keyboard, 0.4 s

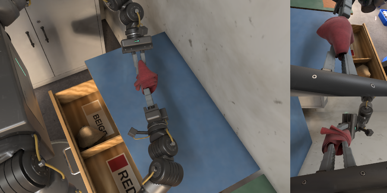R 40 877 501, -23 0 97, -23 -97 -5, 17. L 16 883 604, 19 54 -82, -97 0 -22, 14. Base. Camera 1926, 3 87 49, 100 -4 0

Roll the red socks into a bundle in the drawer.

R> d6 s27 i3 l12 L> x7
